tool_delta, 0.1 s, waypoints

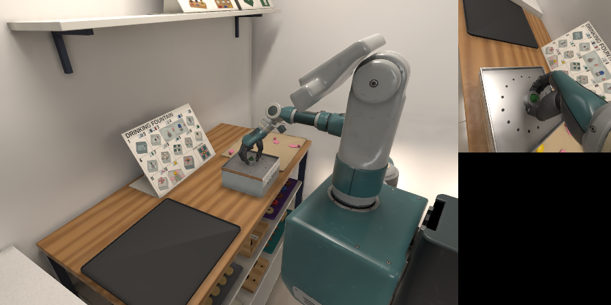R 78 573 975, -2 100 1, -97 -1 -25, 29, tips 16 25 124, 24 70 125, 6 70 125, -10 43 55, -22 42 51. Base. Camera 1565, -2 48 88, 100 3 0

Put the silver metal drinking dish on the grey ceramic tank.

R501500501500500500487t500505499i499497499m500497499r500500500l501500500 B500500500
